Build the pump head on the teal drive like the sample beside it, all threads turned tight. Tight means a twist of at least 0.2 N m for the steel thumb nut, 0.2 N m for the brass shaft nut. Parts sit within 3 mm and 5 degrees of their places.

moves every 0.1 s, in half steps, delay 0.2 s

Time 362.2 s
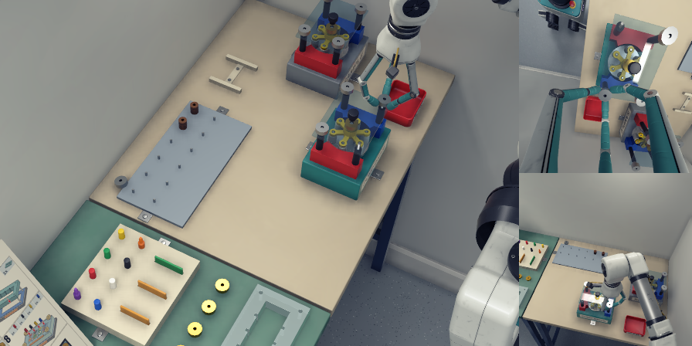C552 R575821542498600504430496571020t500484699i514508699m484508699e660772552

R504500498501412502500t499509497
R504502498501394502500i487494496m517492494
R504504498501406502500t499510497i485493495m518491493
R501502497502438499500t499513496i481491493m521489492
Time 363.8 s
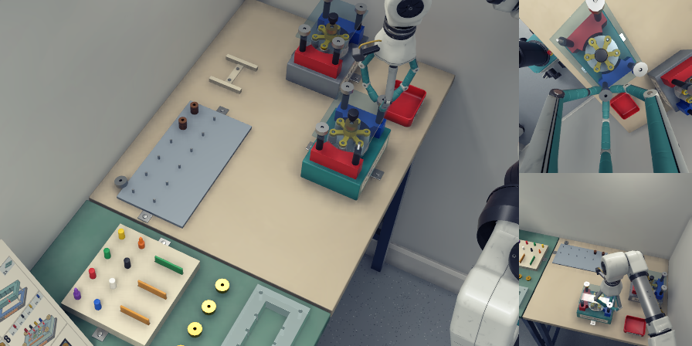C552 R574821542501600503521497598020t500485699i514508699m485509699e658772553

R504498498499652503500t499512496i479492492m521486491
R503498496499652503500t499514495i477492491m523485490
R503498496501652502500t499515495i476491491
R502498495501652502500t499516495i475491490m524485489
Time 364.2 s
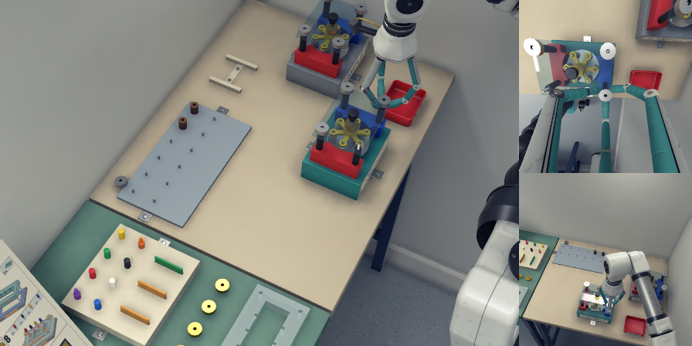C552 R575821542501600500587499549020t500484699i515508699m486509698e658773553

R503498494501650502500t499515495
R502498495500650500500
R502498495500650500500
R501498493500652500500
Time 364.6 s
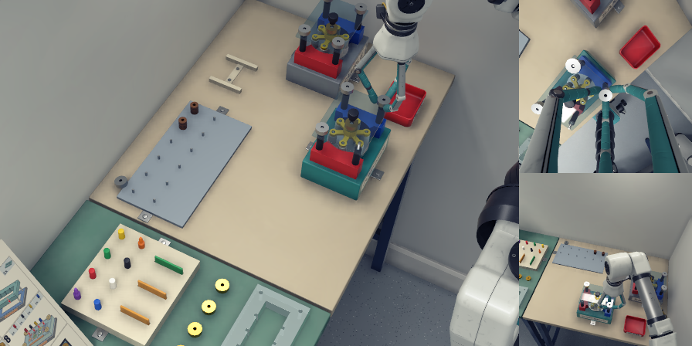C552 R575821542500600500594500467020t500484698i514508699m486509698e659774552

R501498493500652500500
R501498493500652500500
R499498494500650500500
R499498494500650500500
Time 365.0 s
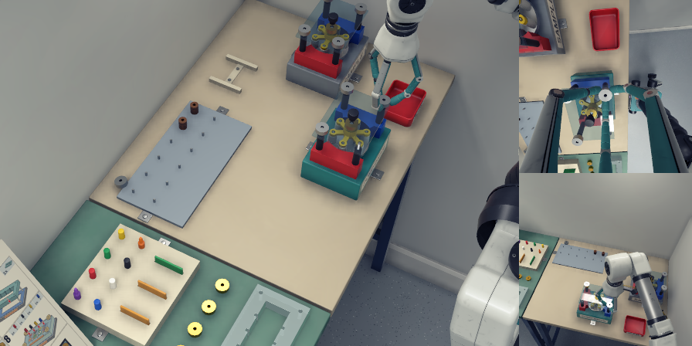C552 R575822542500600500538500407020t500484699i514507699m485508698e659774552

R500498496500650500500
R500498496500652500500
R498498496500652500500t499516495i476492491
R498498496500652500500
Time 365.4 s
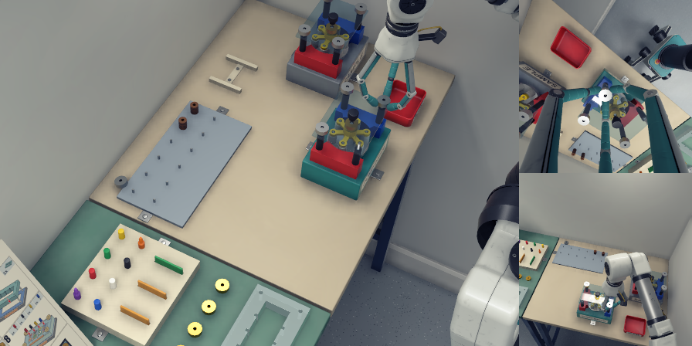C552 R575822542500600500456500410020t500484698i514508699m485508698e659775553

R498498496500626500500
R498498496500580500500
R498498496500538500500
R501498497500514500500
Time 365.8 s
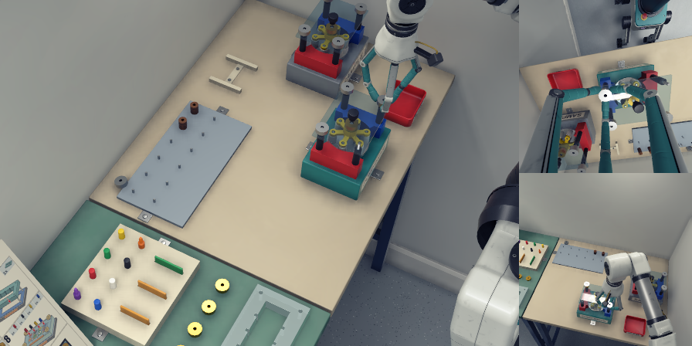C552 R575822542500600500405500467020t500484699i514508699m485508698e659775553

hold
hold
hold
R499498498500494500500t499512497i482494494m518489493
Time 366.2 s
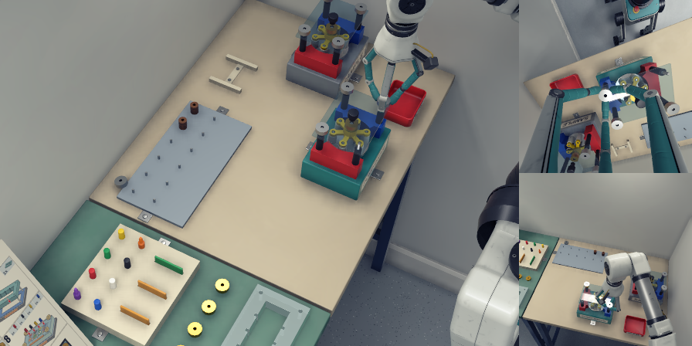C552 R575822542500600500403500478020t500484699i514508699m485508698e659775553

R499498498500482500500t500504499i494498498m506496498
R499498498500444500500t500499500i501500500m499500500
R501498497500404500500t500499500i501500500m499501500
R501498497500374500500t500499500i502500500m499502500
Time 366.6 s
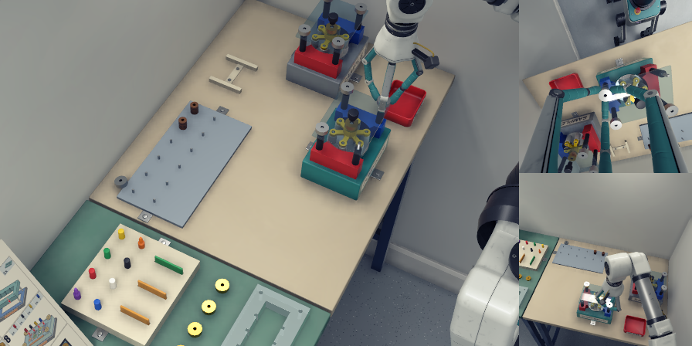C552 R575822542500600500404500472021t500483699i514509699m484508698e659775553

R500498496500360500500t500498500i502501500m499502500
R500496496500356500500t500495500i505503500m496503500
R500496496500354500500t500495500
R501496497501354502500t500496500
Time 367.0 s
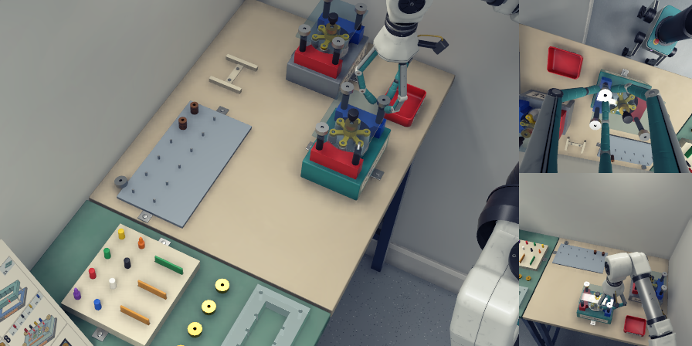C552 R575822542500600500443500418027t500481699i517510699m482510699e658776553

R501496497501354502500i502501500e511498499
R501496497500354500500m500500501
R501496497500352500500
R500498496500352500500
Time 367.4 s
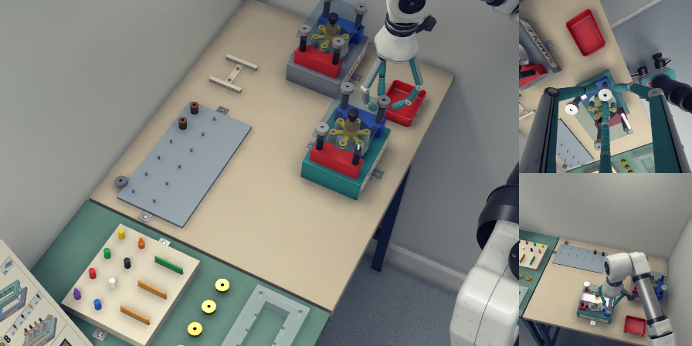C552 R575821542500600500521500402036t500476699i521512699m479512699e658776553

R501498497500354500500
R501496497501354502500
R501496497500354500500
R501496497500354500500
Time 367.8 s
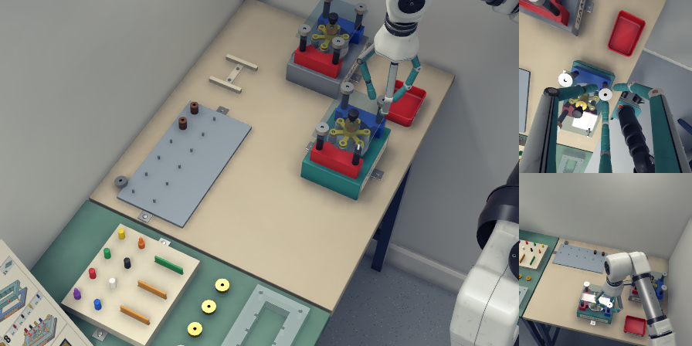C552 R575821542500600500580500440036t500475699i522512699m479512700e658776553

R500498496500354500500e507496501
R500498496500354500500
R500496496501352502500
R501496497500352500500
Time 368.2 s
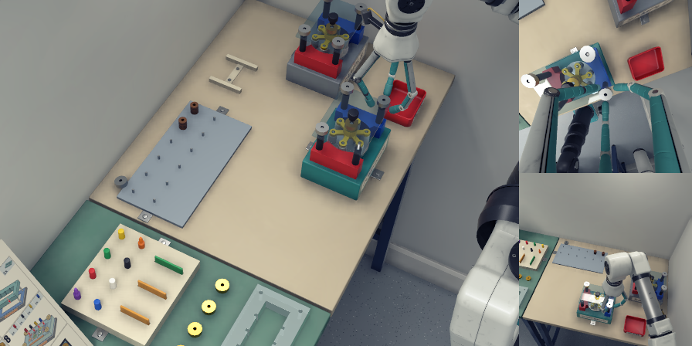C552 R575821542500600500596500527036t500475699i522512699m479512700e658776553

R501496497500354500500
R501496497500354500500
R501498497500354500500
R501496497500354500500
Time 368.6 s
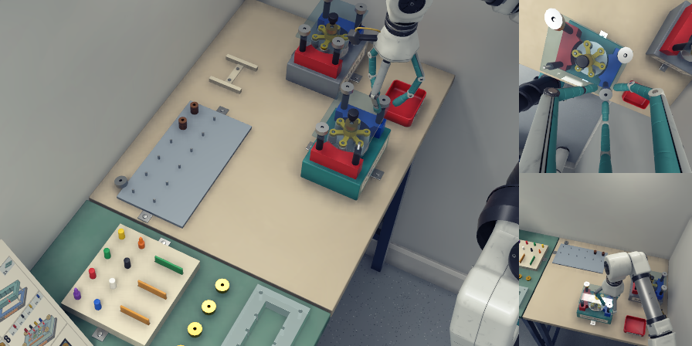C552 R575821542500600500554500584036t500475699i522512699m479512700e658776553

R501498497500360500500
R501498497500398500500
hold
hold
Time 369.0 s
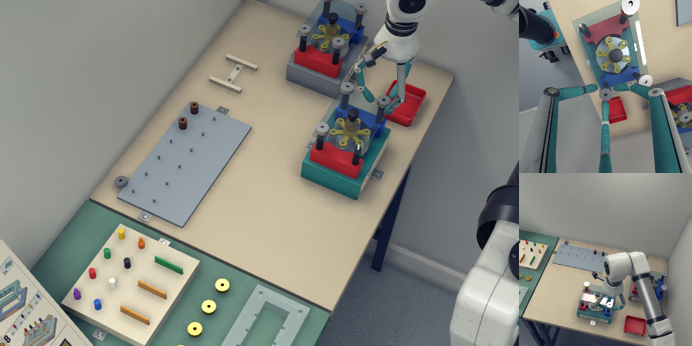C552 R575821542500600500476500597036t500475699i522512699m479512700e658777553

hold
R500496496500498500500
hold
hold
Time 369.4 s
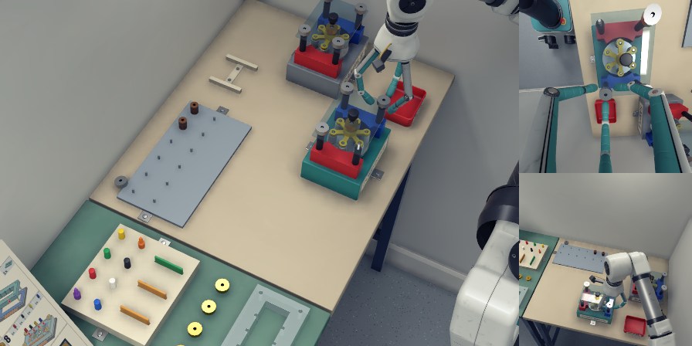C552 R575821542500600500453500588036t500475699i522512699m479512700e658777553

R501498497500506500500t500504500i496498500m505497500e508494498
R501498497500512500500
R501498497500522500500t500504501m505497500
R501498497500536500500t500504501i497498501
R501498497500572500500t500501500i499499500m502499499
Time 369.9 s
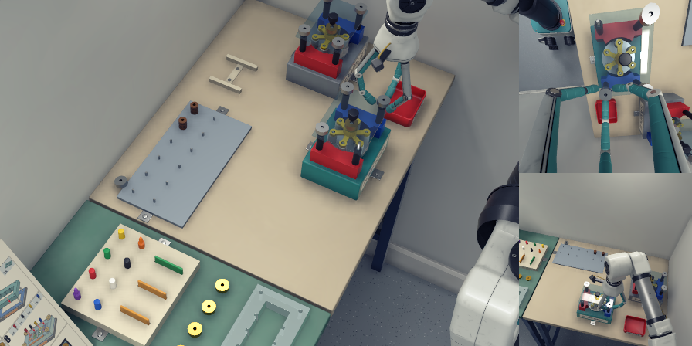C552 R575821542500600500456500590028t500479699i518511699m483509700e658776553

R500498496500610500500t500505498i493496498m508495497
R500496496500638500500t500502500i497499500m501499500
R500496496500650500500t500505498i494497498m505495498
R500496496500654500500t500511496i486493495m513490495
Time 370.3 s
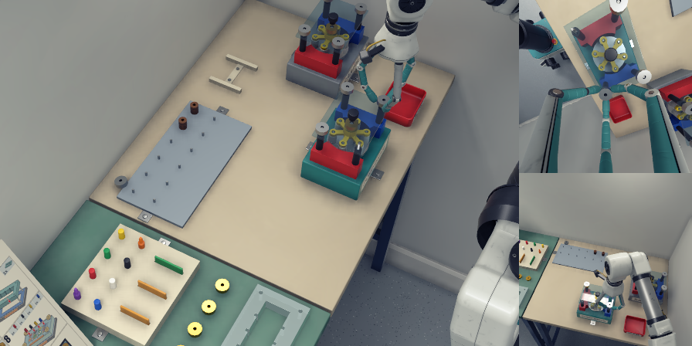C552 R575821542500600500497500600022t500482699i516509699m486510699e658776553

R500498496500656500500t500512496i485492494m514489494
R500498496500656500500t500511497m514489494e508496498
R500496496502658499500t500512497i485491495m515488494
R501496497502658499500m514488494
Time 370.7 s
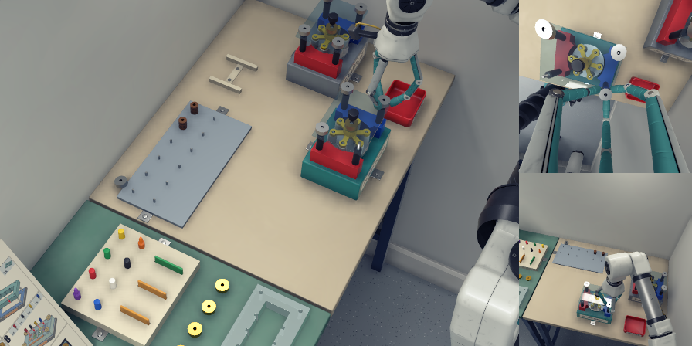C552 R575821542500600500574500567020t500484699i515509699m487510699e658776553

R501496497500658500500t500511496i485492494
R501498497500656500500t500510497i486493495m511489495
R501498497500656500500t500509497i488495496m510490496
R500496496500656500500
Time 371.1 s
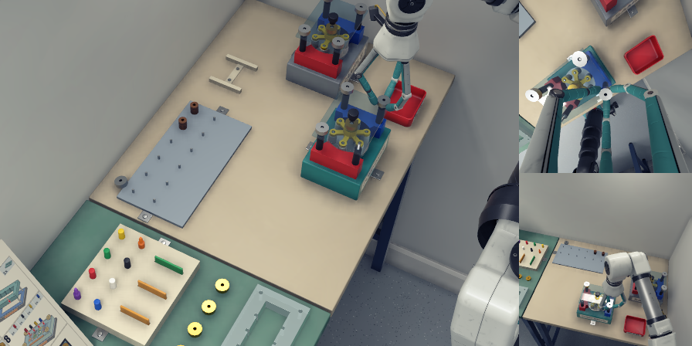C552 R575821542500600500599500486020t500484699i515508699m487510699e658776553

R500496496500658500500
R500498496500658500500i488494496m511490495e506496499
R500498496500658500500
R500496496500656500500
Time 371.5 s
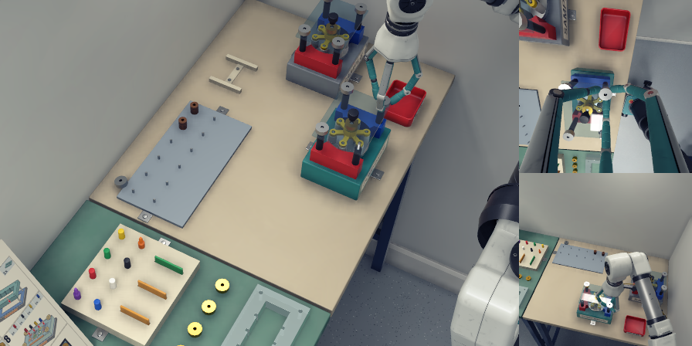C552 R575821542500600500553500415021t500483699i515508699m487510699e658776553

R501496497500656500500
R501498497499656498500t500511497i486494495m512489495
R501498497499658498500
R501498497500658500500
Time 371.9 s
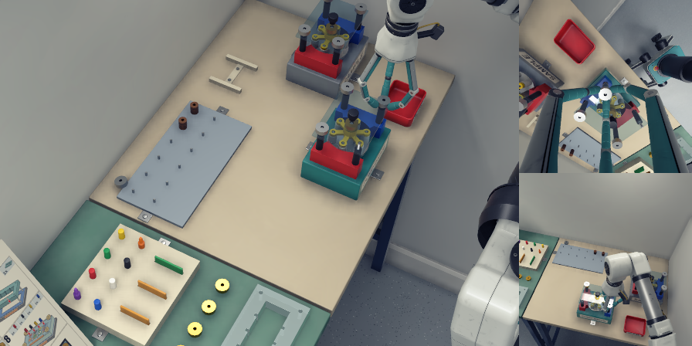C552 R575821542500600500479500402021t500483699i515508699m487509699e658776553

R501496497500650500500
R503496496500608500500
R502498495500562500500i488493496
hold
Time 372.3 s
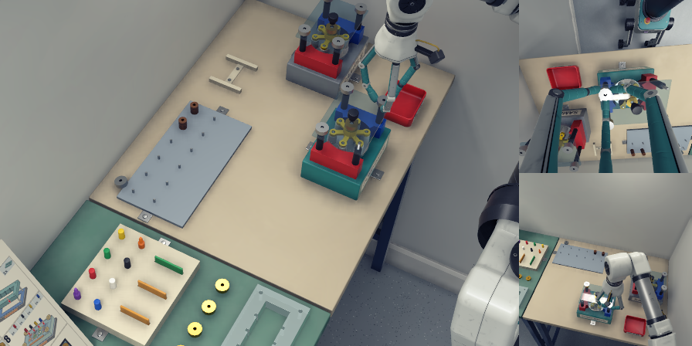C552 R575821542500600500408500462020t500483699i514508699m486509699e658776553

hold
Rt500512496i487492495m514489494
Rt500513496i486492494m516488493
R501496497500496500500t500506498i493496497m508494497
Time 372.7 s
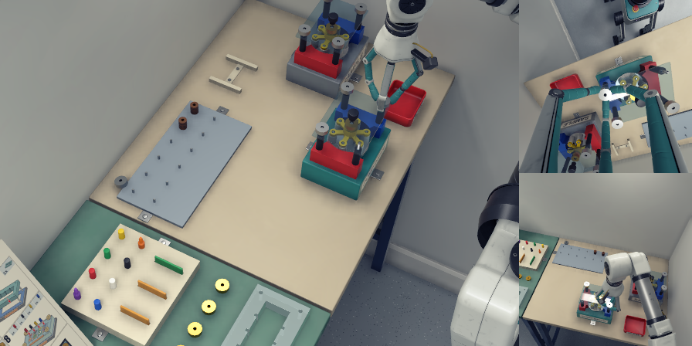C552 R575821542500600500402500479020t500483699i514508699m486509699e658776553

R501496497500490500500t500499500i500500501m500500501
R501496497500464500500i501500500m499500500
R501498497500422500500t500498500i501501500m499501500
R501498497500384500500t500498500i502500499m499501499
R501498497500362500500t500497500i502501500m498502500
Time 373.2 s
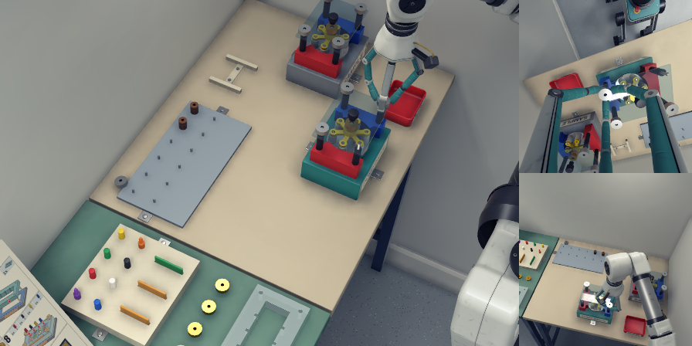C552 R575821542500600500404500473023t500482699i515510699m484510700e658776553

R500498496500354500500t500495500i505502500m495502500
R500498496500350500500
R500496496500350500500
R501498497500350500500
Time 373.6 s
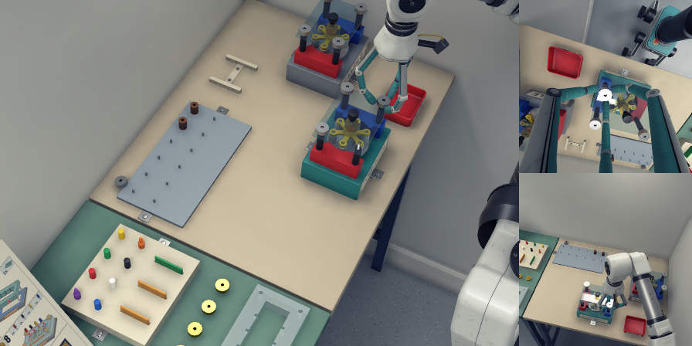C552 R575821542500600499443500418030t500478699i518511699m482512700e658777553

R501496497501350502500m499500500e508496498
R501496497501350502500
R501496497501350502500
R500498496500350500500
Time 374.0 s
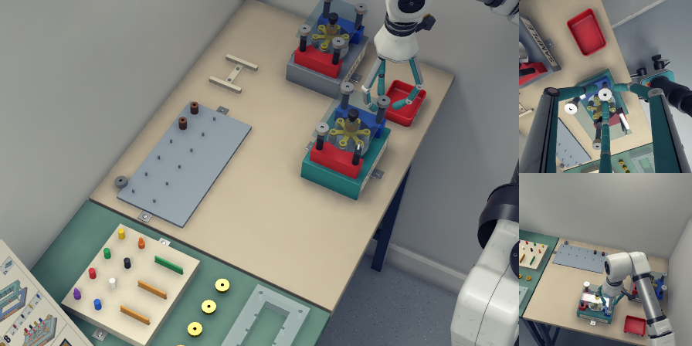C552 R575821542500600499523499403036t500476699i521512699m479512700e658777553

R501498497500350500500
R500498496500350500500
R501498497500350500500
R501496497501350502500
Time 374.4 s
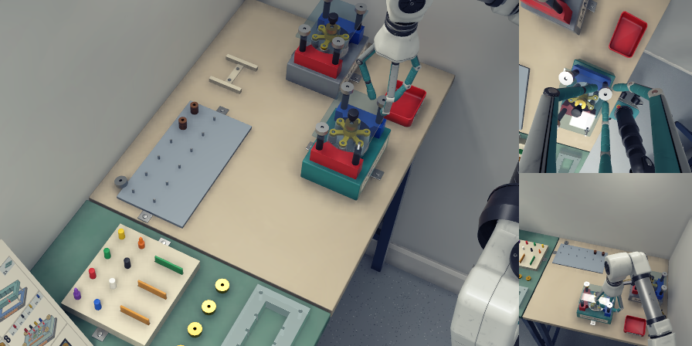C552 R575821542500600500588500453036t500476699i521512699m478512700e658777553

R501498497501350502500e510496497
R501498497500350500500
R500498496500350500500
R500496496500350500500
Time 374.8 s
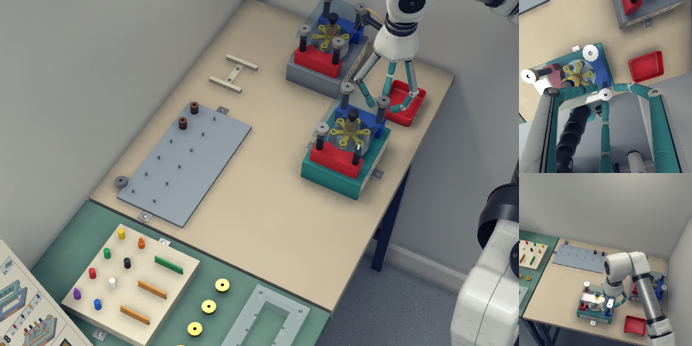C552 R575821542500600500594500534036t500476699i521512699m478512700e658777553

R501498497500350500500
R501496497500350500500
R501498497500350500500
R500498496500350500500
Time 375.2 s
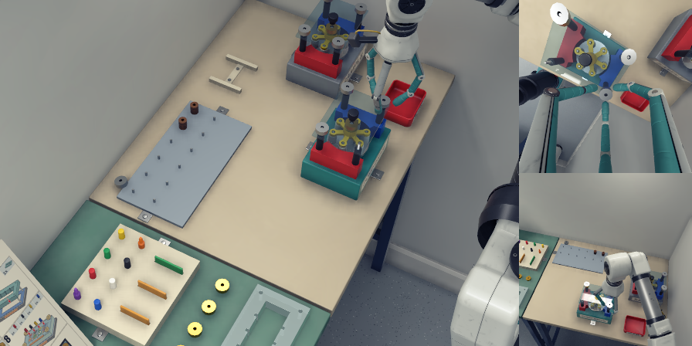C552 R575821542500600500547500588036t500476699i521512699m478512700e658777553

R501496497500376500500
R501496497500420500500
hold
R500498496500486500500
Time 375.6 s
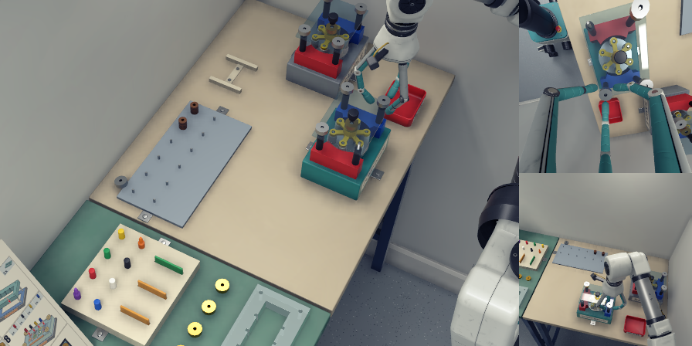C552 R575821542500600500458500591036t500476699i521512699m478512700e657778553

hold
hold
R501498497500506500500t500502501i498499501m503499500e508494498
R501498497500514500500t500504501i496498501m505498500e510492497
